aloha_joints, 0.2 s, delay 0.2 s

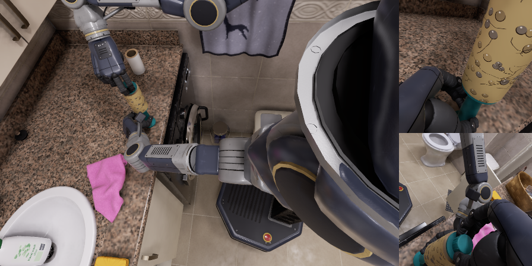R joints -14 63 5 27 29 -106 -113, 542 -8 1109, 0 0 -100, -64 77 0, 22, tips 14 28 124, 24 63 125, 6 66 125, -10 43 56, -22 42 50. L joints -33 23 52 44 56 -45 -39, 544 -4 926, -1 -79 -62, -100 1 0, 19, tips 16 -29 124, 24 -62 125, 6 -64 125, -10 -43 56, -22 -42 51. Torso joints 834. Base. Camera 157 291 1595, 23 -39 -89, -93 -35 -9
[-0.584, 0.407, 0.900, 0.766, 0.972, -0.781, -0.677, 0.20, 0.016, -0.029, 0.124, 0.024, -0.062, 0.125, 0.006, -0.064, 0.125, -0.010, -0.043, 0.056, -0.022, -0.042, 0.051, -0.244, 1.098, 0.086, 0.463, 0.510, -1.846, -1.974, 0.23, 0.014, 0.028, 0.124, 0.024, 0.063, 0.125, 0.006, 0.066, 0.125, -0.010, 0.043, 0.056, -0.022, 0.042, 0.050, 0.834, 0.000, 0.000, 0.000]

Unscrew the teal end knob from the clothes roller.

[-0.579, 0.409, 0.901, 0.756, 0.972, -0.782, -0.685, 0.05, 0.014, -0.057, 0.113, 0.022, -0.051, 0.121, 0.005, -0.052, 0.120, -0.010, -0.043, 0.056, -0.022, -0.042, 0.051, -0.243, 1.105, 0.085, 0.445, 0.506, -1.838, -1.978, 0.37, 0.014, 0.020, 0.124, 0.025, 0.073, 0.125, 0.007, 0.074, 0.125, -0.010, 0.042, 0.058, -0.021, 0.041, 0.051, 0.833, 0.000, 0.000, 0.000]
